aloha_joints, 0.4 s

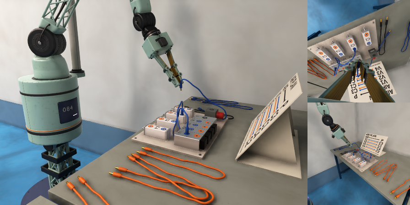R joints -28 28 139 46 -25 9, 662 217 1008, 57 -4 -82, 41 88 24, 11. Torso joints 155. Base. Camera 1077 -735 1208, -48 83 -29, 87 50 0
[-0.488, 0.495, 2.425, 0.807, -0.441, 0.156, 0.06, 0.155, 0.000, 0.000, 0.000]

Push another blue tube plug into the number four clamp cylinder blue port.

[-0.476, 0.595, 2.481, 0.914, -0.697, 0.072, 0.00, 0.155, 0.000, 0.000, 0.000]
